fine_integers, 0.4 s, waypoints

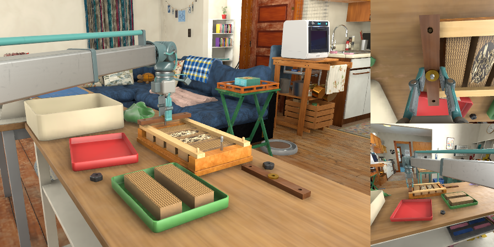R 906 490 887, 0 0 -100, 0 -100 0, 29. Camera 332 -503 1179, 53 80 -27, 83 -55 0
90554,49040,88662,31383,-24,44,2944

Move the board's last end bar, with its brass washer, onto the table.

89332,51078,92565,31386,-27,50,2365
